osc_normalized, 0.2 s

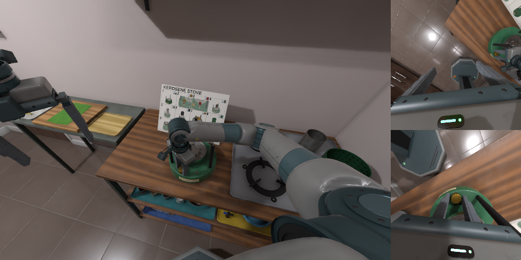R 489 -107 84, 3 1 -100, 95 30 3, 39. L 483 206 396, 0 0 -100, 20 -98 0, 128. Base. Camera 132 -30 689, 66 -27 -70, -37 -93 0

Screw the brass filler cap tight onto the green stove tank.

[0.004, -0.002, -0.003, -0.025, -0.008, 0.657, 0.40, 0.000, 0.000, 0.000, 0.000, 0.000, 0.000, -1.00, 0.000, 0.000, 0.000]
